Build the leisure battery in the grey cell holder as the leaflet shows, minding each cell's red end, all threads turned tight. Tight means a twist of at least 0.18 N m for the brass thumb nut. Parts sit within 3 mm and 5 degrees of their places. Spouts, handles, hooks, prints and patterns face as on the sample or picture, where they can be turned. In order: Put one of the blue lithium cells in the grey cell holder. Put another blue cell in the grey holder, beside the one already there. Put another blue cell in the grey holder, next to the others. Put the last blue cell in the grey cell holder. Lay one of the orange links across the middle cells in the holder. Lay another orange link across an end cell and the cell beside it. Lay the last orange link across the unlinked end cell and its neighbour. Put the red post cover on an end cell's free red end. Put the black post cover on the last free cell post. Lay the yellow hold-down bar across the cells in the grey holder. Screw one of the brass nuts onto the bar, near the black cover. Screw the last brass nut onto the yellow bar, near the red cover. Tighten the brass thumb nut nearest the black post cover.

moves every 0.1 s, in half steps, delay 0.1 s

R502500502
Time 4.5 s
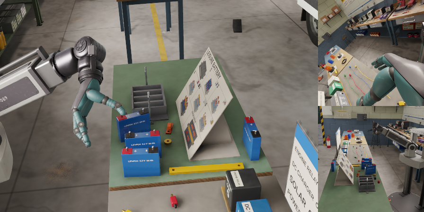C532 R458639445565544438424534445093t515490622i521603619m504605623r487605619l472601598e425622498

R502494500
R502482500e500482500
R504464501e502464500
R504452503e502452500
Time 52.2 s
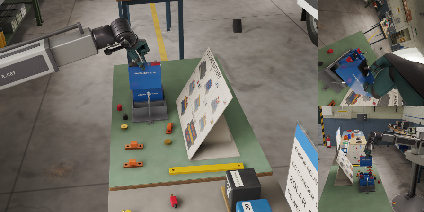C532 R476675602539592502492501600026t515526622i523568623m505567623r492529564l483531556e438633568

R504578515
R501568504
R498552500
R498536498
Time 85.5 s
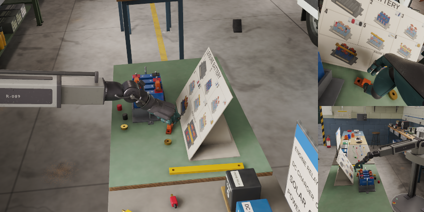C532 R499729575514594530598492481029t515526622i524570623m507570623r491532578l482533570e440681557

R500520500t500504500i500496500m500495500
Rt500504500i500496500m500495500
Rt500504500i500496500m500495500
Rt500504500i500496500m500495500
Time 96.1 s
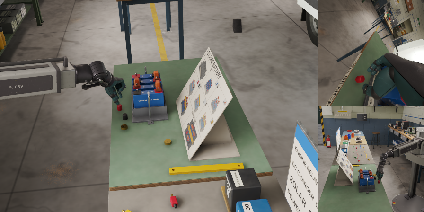C532 R443725618530595498504501600035t515522622i524573623m507572623r491532578l482532570e409671580

R502500500
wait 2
R502514500
R500526500500500498500
R500534500
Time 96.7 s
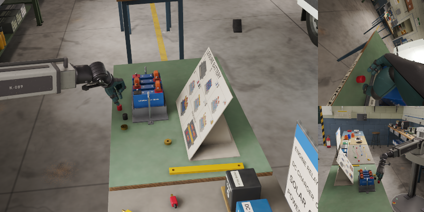C532 R443726618530595498504501600035t515522622i524573623m507572623r491532578l482532570e409672580

R500534498t500501500i500499500m500498500
R502528498t500505500i500496500m500495500
R502522498
R502512500i500496500m500495500
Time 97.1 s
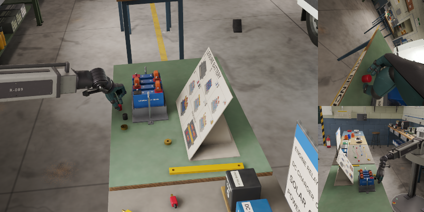C532 R443733618531595498504500600028t515526622i524570623m507568623r491532578l482532570e409678580

Rt500503500i500496500m500495500
Rt500503500i500496500m500495500
Rt500504500i500495500m500495500
Rt500504500i500495500m500495500
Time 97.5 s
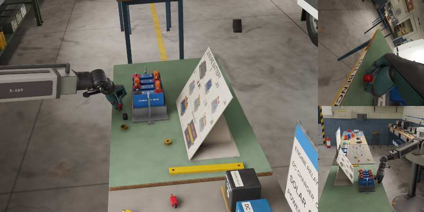C532 R443734618531595498504500600019t515529622i524565623m507563623r491532578l482532570e409679580

Rt500501500i500495499m500497500
Rt500499500i500495499m500500499
hold
Rt500506498i499501500m499496498
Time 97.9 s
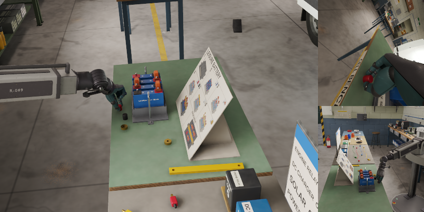C532 R443734618531595498504500600018t515528622i524560622m507562623r491532578l482532570e409679580

Rt501514496i499499500m499492498r500499496l501499497
Rt501513497m500493499l502499496
Rt501510497i499496499m500494498r500499496
Rt500510497i499495499m500491497r500499496l502500496
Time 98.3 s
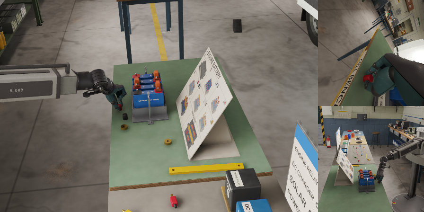C532 R443734618531595498504500600015t516532622i524561623m506561624r491531575l483531567e409679580

R502498498t500513496i499494499m499490496r500499496l501499496
R502492500t500514495i499493498m499490495r500499496l501499496
R502478502t500515495m499490495r500499496l501499496
R503464507502498500500r500499496l501500497
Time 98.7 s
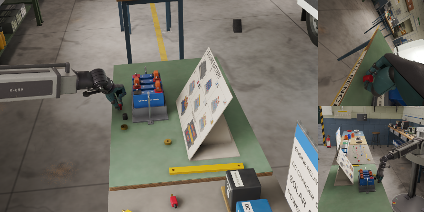C532 R443732618531595498504500600014t516531622i524560622m506560623r492530572l483530562e409678580

R510448516502498502500m500490496r500499496l501500497
R516436527501498504500t500516494r500499496
R524424542503496507500t500517494r500500496l500501498
R530416551505492509500m500489495r500500496
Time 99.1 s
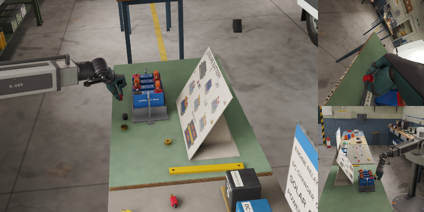C532 R446718624529596500502499600014t516532622i524560622m506561623r492528567l484530558e413667584

R536416554504492511500t501518493i499493498m499488494
R541422549502492511500t501520492i498492498m499487494r500500497
R544434543503492509500
R545446538503492507500m500487494
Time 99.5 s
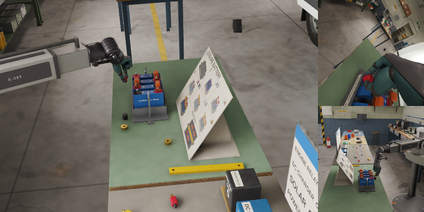C532 R452704633522597503497497600013t516532621i523560622m506560623r492529565l483531557e422656591

R542462531503494505500
R539474524501494504500
R530494517
R520510511
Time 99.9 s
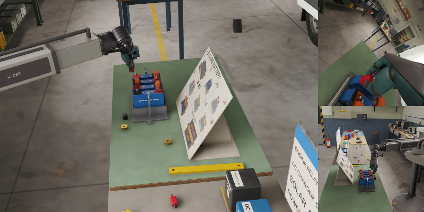C532 R461697640519598505492496600013t516532621i523560622m506560623r492529565l483531557e436649598

R509512506502500500500
hold
R500500498
R500500498
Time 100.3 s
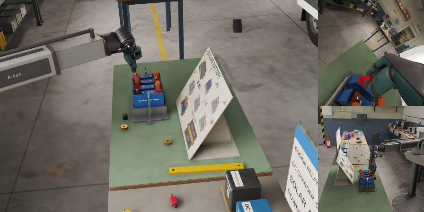C532 R462698641518598506492495600013t516532621i523560622m506560623r492529565l483531557e437650599

hold
R504504501498500498500t500519493m499486494
R506508503495500493500
R505510505
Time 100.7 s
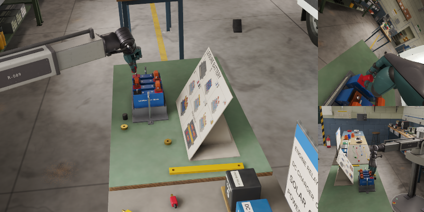C532 R462699641520598505492496600013t515532621i523560622m506560623r492529565l483531557e436650599

R505508505
R507508505
R507508505
R506510503
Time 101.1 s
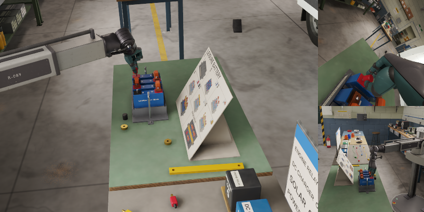C532 R463701642521598504492498600013t515532621i523560622m506560623r492529565l483531557e436651601

R504510501
R502510498
R500514498
R500516498
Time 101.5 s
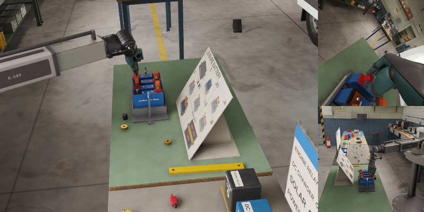C532 R463702643522598504492498600013t515532621i523560622m506560623r492529565l483531557e437653601

R500518498
R502518498
R502520498t500518494m500485493
R502522498
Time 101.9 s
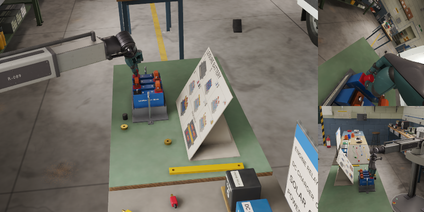C532 R463704642522597504492498600012t514532621i523560622m506560623r492529565l483531557e437655601

R502524498
R502524498
R502524498t503519493
R502528498t506521492m499489495
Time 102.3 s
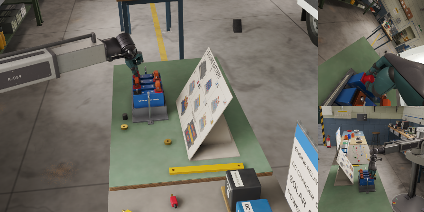C532 R463706642522597504492497600012t511531621i523558622m507560623r492529565l483531557e437656601

R502532498
R502534498
R504502501500500500500
R504498501498500500500
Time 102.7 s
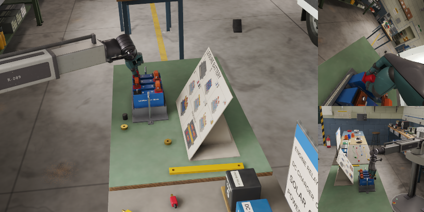C532 R463706642522597505492497600012t512532621i523559622m506560622r492529565l483531557e437657601

R502502500
hold
Rt503520492i499492498
hold
hold
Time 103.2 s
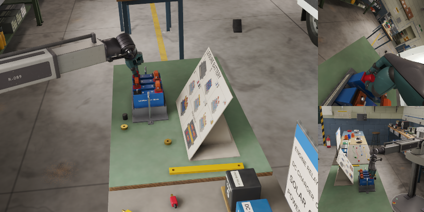C532 R463706642522597504492498600012t514532621i523559622m506560623r492529565l483531557e436656601

R500508498500498502500
R500514498
R500514498
hold
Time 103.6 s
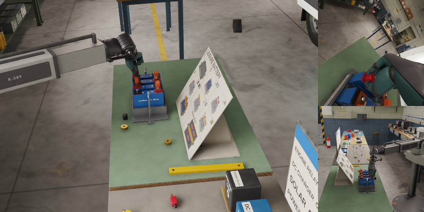C532 R463706642522597504491498600012t513532621i523559622m506560623r492529565l483531557e437657601

R502514500
Rt502520493m500488495
Rt502518493i499493498m500489495
Rt501508497i499497499m500495498r500500499
R502512498t501500500i500501500m499500500r499500500l500500499
Rt501500500m500501500r499500500l500500499
R502510498t501500500i500502500m500501500r501500500l500500501
R502506498t500499500m500501500r501500500l500500501
R502504498t500499500i500503501m500502500
R500490498t501495500i500509501m500507500r499500502l500500502
R501472496t501499500i501512501m501505500r499500504l500500506
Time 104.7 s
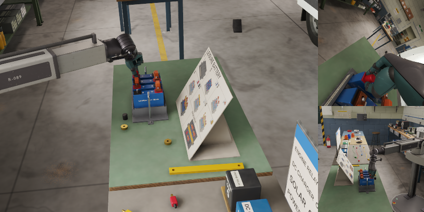C532 R463706642522598504491498600017t513529621i523560622m506563623r493529565l483531557e437656601

R492454487500500498500t501497500i500509500m501504500r500500504
R478444474501498494500t501495500i500505499m500505500r500500505l500501508
R464466450503494492500t501495501i500503499m500505500r500501503l500501505
R453502424504492490500r500501503l500502504
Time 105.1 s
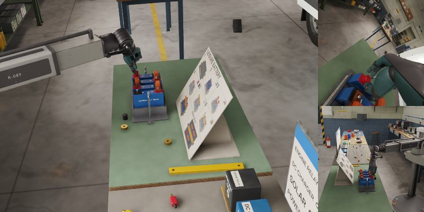C532 R460697639524597505490498599031t514525621i523571623m506570623r492529571l482531564e431649595

R456538406501492492500r500501503l500501502
R469558404499492496500r499501503l500501502
R484562408498492498500r499501503l500500502
R492562412496492499500l500500502
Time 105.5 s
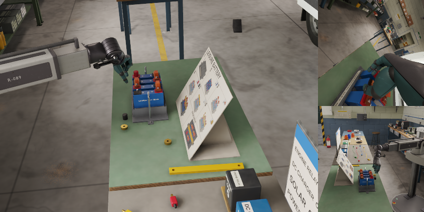C532 R452703623529595507485497599035t514522622i524573623m506573623r492530575l482532566e423655582

R497556418496492499500r500501502
R499548429496494499500l500500502
R501544443496496499500
R501544456496498499500l500500502
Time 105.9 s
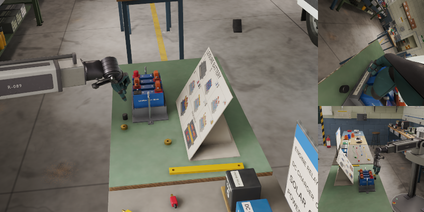C532 R451715606530595508479499598035t514522622i524573623m506573623r491531578l482532569e422664568

R500538472496498499500
R501532484
R501520494
hold
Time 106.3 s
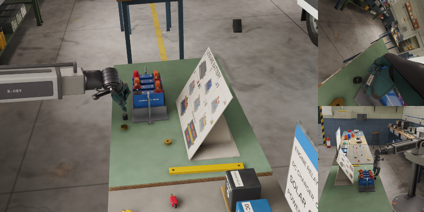C532 R451723599530595506478501597035t514522622i524573623m506573623r491531578l482532570e422670563

hold
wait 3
R502502500
hold
hold
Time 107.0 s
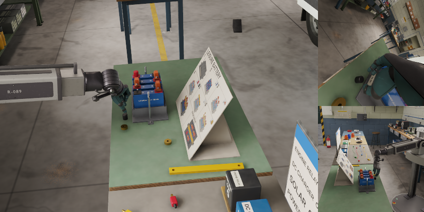C532 R451724599530595506478501598035t514522622i524573623m506573623r491531578l482532570e422671563

R500514500
R500528498502500500500
R500536498
R500534498t501503500m500498500
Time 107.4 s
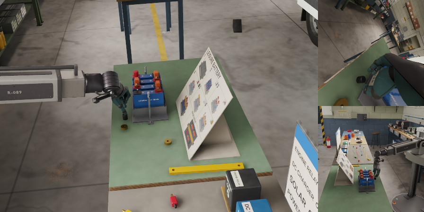C532 R451728599530595507478500598035t514522622i524573623m506573623r491531578l482532570e422675562

R500530500t501506500i500497500m500495500
R502522500
R502514500500498500500t500505500i500497500m500495500
Rt500505500i500497500m500495500
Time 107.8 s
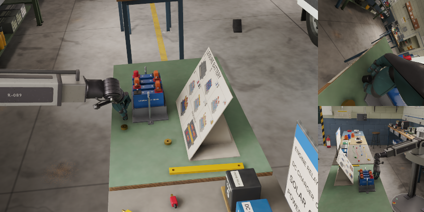C532 R450733599530595507478500597028t515527622i524571623m506569623r491531578l482532570e422678562

Ri500497500m500495500
Rt500504500i500497500m500495500
Rt499500500i500497500m500499500
Ri500497500
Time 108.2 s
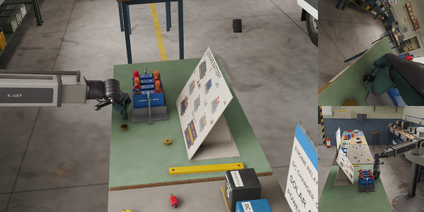C532 R450734599530595507477500597020t516531622i524567623m506564623r491531578l482532570e422679562

Ri500497500
Ri500497500
Ri500497500
Ri500496500
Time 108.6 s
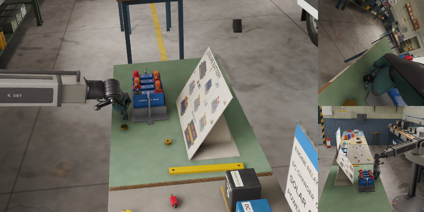C532 R450733599530595507477500597019t515530622i524564623m506564623r491531578l482532570e422679562

hold
Ri500496499
Ri500495499
R500496498t501507498i500498500m500497499r500500499
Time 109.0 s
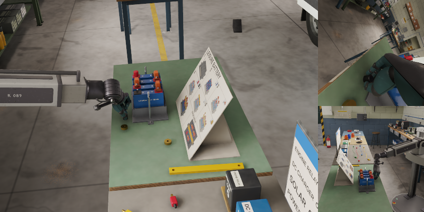C532 R450733599530595507477500597017t514529623i524560622m506564623r491531578l482532570e422679562

R502490498t502513496i499497499m500494498r500499496l501500497
R502476500t502513496l502499496
R502460502500502500500t502513496i499494499m500493498r500499496
R502436502500502502500t502514495i499492498m499492497r500499496l502499496
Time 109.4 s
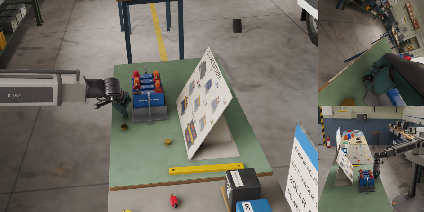C532 R451730599530595507477500597014t515532622i524560622m506563623r491531575l483532567e422675562

R505418505501504504500t501515495m499491496r500499496l501499496
R513402508503508509500t501516494i498492498r500499496l501499496
R522398512502510511500t502518493i498491497m500490496r500499496l501499496
R537406512500512510500t502520492i498490497m500489496r500499496
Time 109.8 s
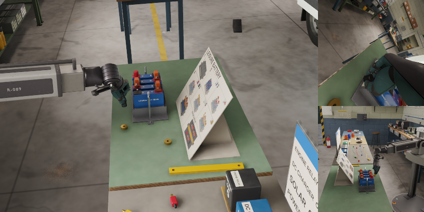C532 R452712600526596507481498598013t515533622i524559622m506562623r492529571l484530562e424659564

R547424512500512510500t502521491i498489497m500489495r500499496l500500498
R553442511502510511500r500499496
R551462508503508509500r500500496l500501499
R538488506503506507500
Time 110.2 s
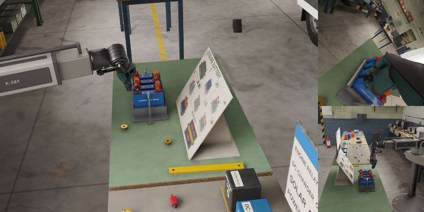C532 R461697602520598506489497599012t515533622i524558622m506562623r492528567l483530559e435649566

R522510503t502515495i498494499m500492497r500500497l500501499
R510514502r500500497
hold
hold
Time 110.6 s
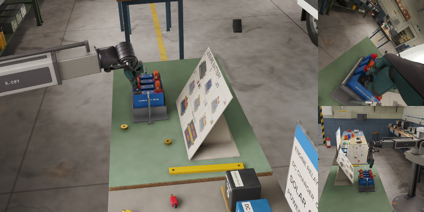C532 R465698603518598506491495599013t514532622i523558622m506562623r492528565l483531557e438650566

hold
R502502500
R504504503500500498500
R503506505
R503508507500500498500
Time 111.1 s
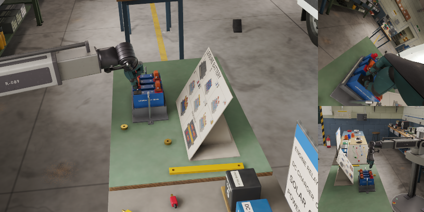C532 R465699603519598506491495599013t514532622i523558622m507562623r492528565l483531557e438651566

R505508507
R507508505
R507508505
R507508505
